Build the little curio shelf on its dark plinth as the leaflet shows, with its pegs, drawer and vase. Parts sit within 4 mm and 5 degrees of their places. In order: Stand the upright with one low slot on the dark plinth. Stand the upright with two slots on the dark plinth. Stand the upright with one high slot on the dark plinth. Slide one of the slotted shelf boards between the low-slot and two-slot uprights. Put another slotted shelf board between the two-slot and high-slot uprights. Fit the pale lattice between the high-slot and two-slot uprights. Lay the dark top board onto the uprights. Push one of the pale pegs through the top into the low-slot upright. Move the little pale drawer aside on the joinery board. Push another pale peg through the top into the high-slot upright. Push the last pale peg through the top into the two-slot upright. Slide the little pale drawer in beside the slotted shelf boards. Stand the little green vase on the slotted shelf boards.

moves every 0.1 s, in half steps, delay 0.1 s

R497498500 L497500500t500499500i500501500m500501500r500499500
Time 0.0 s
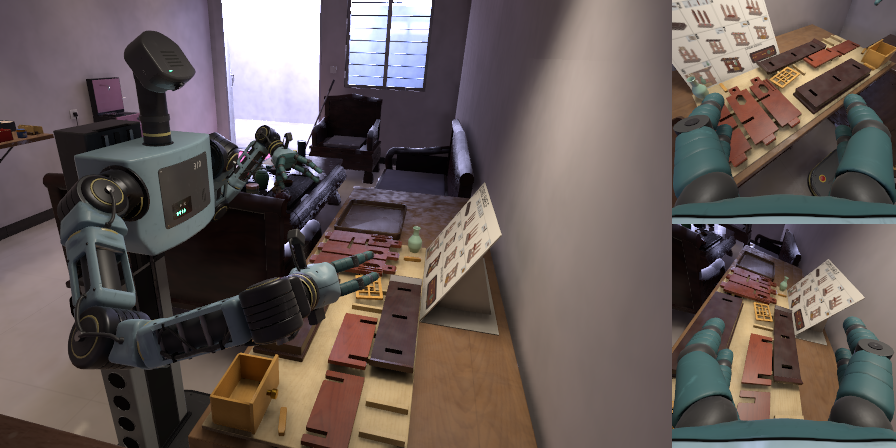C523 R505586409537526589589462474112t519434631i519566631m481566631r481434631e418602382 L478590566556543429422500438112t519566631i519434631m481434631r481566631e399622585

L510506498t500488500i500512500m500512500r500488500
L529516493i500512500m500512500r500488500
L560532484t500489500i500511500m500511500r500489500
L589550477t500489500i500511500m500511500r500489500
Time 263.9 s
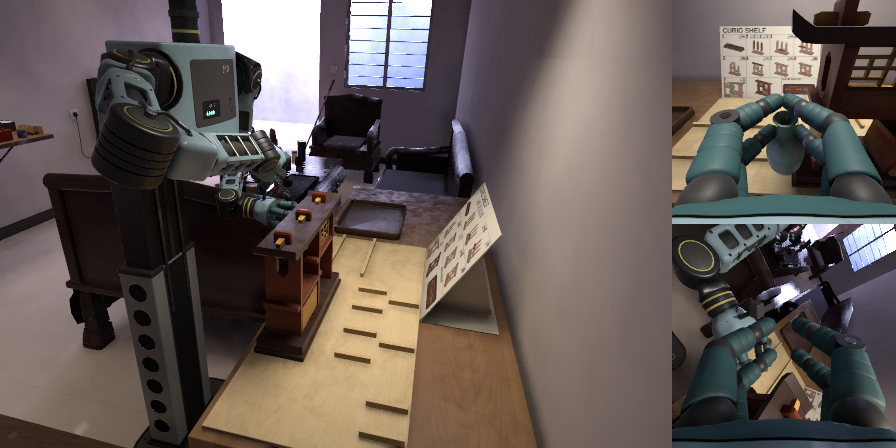C523 R466566509501539592560426531014t519485631i519515631m481515631r481484631e435528390 L479605519597509479479501402000t519505631i519492630m481486631r481517631e422570601

R594472461521558531500e489466488 L407478392500514500500
R596474459521558531500e492470491 L429480382500514500500
R597476458521558531500 L458482369498516499500
R595478457521558531500 L478484360498516499500
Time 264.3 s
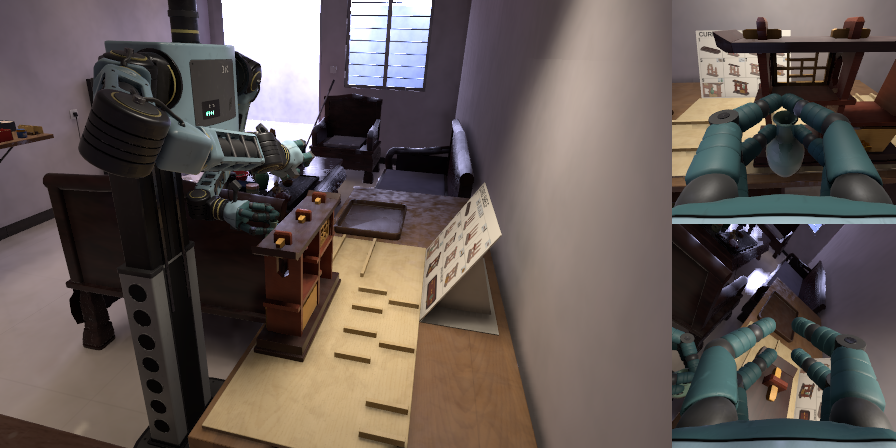C523 R483560504526529592578437498014t519485631i519515631m481515631r481484631e434523388 L463602501596509472472501404000t519504630i519491630m481486631r481517631e415574589

R589484452520558532500e498486499 L492486356500518500500i500504499
R581492445520556532500e489494494 L497488355500518500500
R570506434518556535500e479506493 L505490372500516500500
R561516426518554535500e472510490 L510490394500512500500
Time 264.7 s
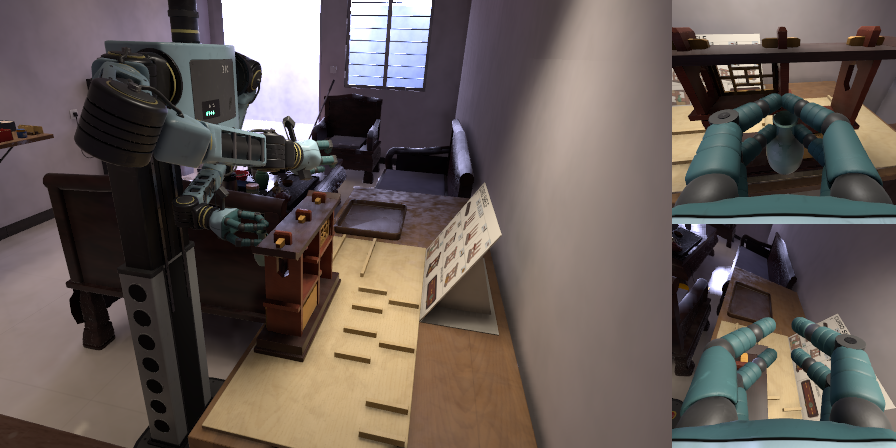C523 R499557495551526582582456464014t519485631i519515631m481515631r481484631e433520388 L461599477593509464464502407000t519504630i519491630m481486631r481517631e414578571

R553522420516554537500e468516492 L514494429
R552524418518554538500e469514490 L516496461
R552526418517554540500e475518495
R549526421516552537500e483512496
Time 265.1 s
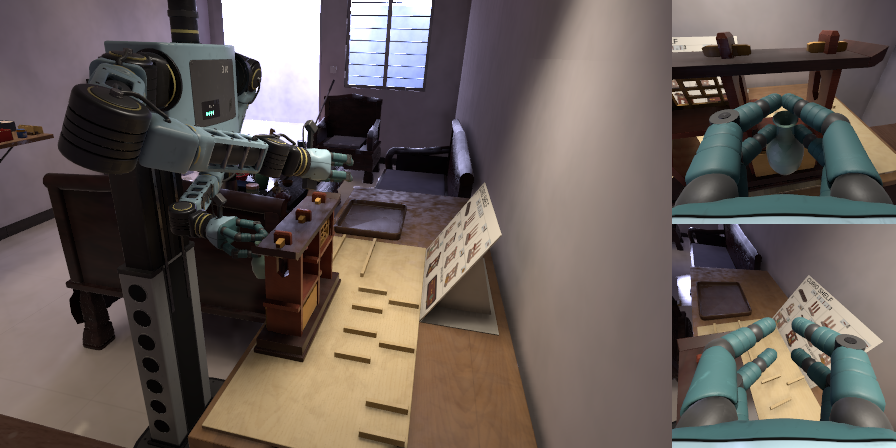C523 R510560481568531566573478435014t519485631i519515631m481515631r481484631e428522386 L463598462591509460460502408000t519504630i519491630m481486631r481517631e416578559

R541520435513542531500e490510500 Lt500499499
R531514450509532523500e497504500 L499500502
R517508473506520515500
R507502488
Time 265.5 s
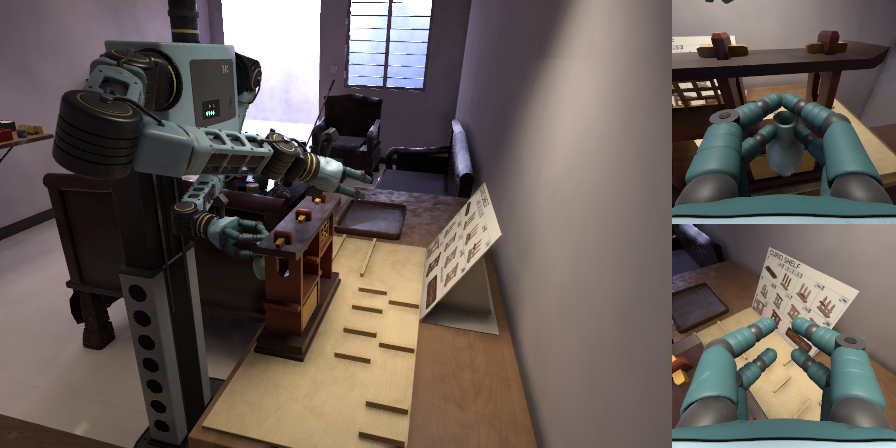C523 R518565468576541550556498417014t519485631i519515631m481515631r481484631e426524386 L464598462591509460459502409000t519505630i519492630m481486631r481517631e416578559

hold
hold
hold
Lt500498499
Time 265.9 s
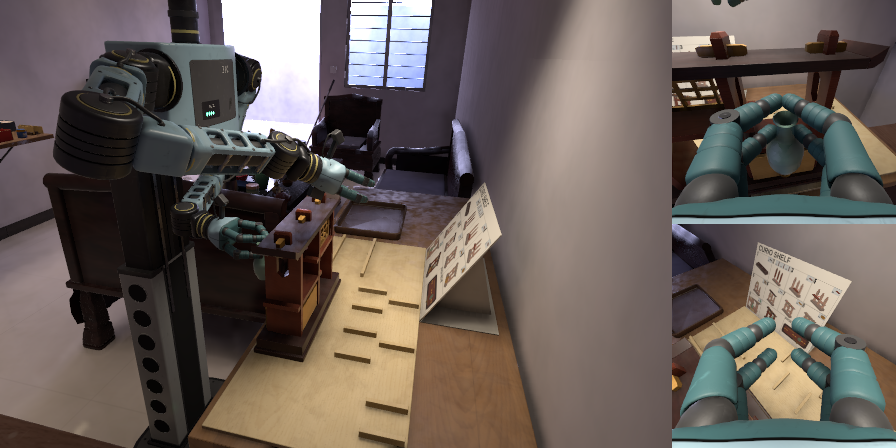C523 R519565466577542547552501415014t519485631i519515631m481515631r481484631e426524386 L464598462591509460459502409000t519505630i519492630m481486631r481517631e416578559

hold
R499498504
L499500504
hold
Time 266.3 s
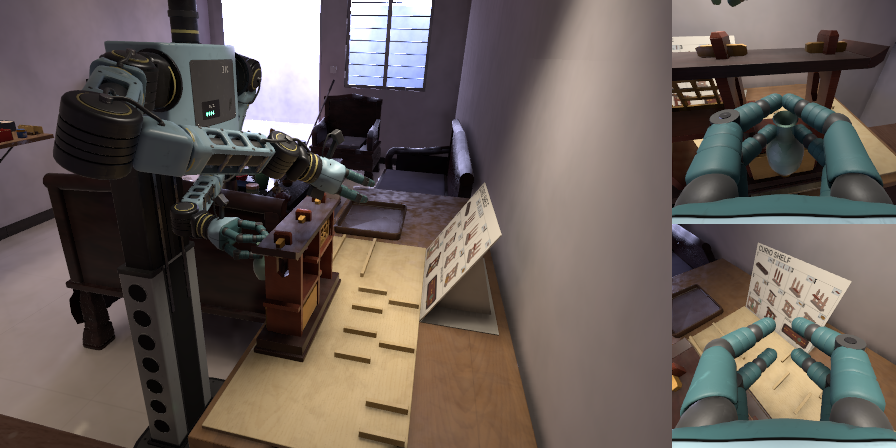C523 R519565466577542547552500415014t519485631i519515631m481515631r481484631e426524386 L464599462591509460459502409000t519505630i519492630m481486631r481517631e416578559

hold
R499500504
hold
hold
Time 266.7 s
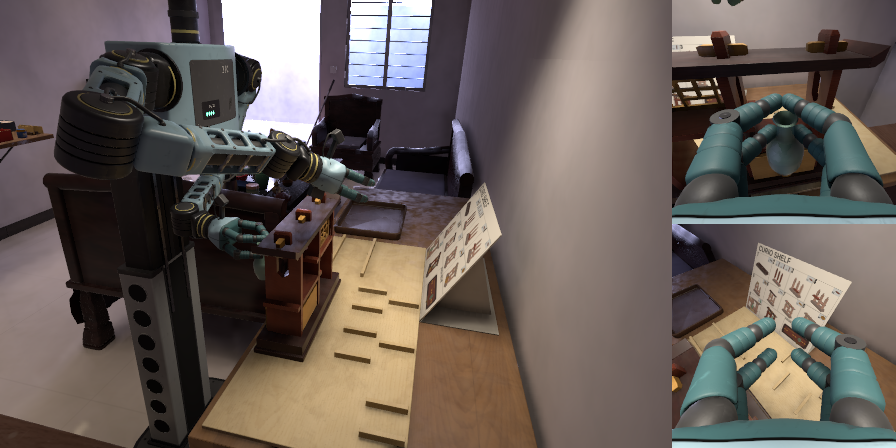C523 R519565466577542547552500415014t519485631i519515631m481515631r481484631e427524386 L464599462591509460459502409000t519505630i519492630m481486631r481517631e416578559

R497498503 Le512502502
Le526506500
Le537508499
L504496501500502500500
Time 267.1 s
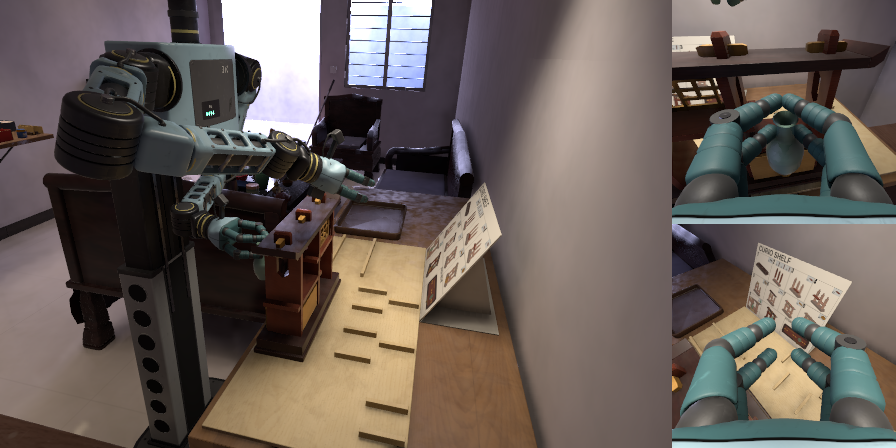C523 R519565467577542547552500415014t519485631i519515631m481515631r481484631e427524386 L464599462591509459459502409000t519505630i519492630m481486631r481517631e418579559

L511494499502502501500
L522496492
L531498487
L538500482e522502482
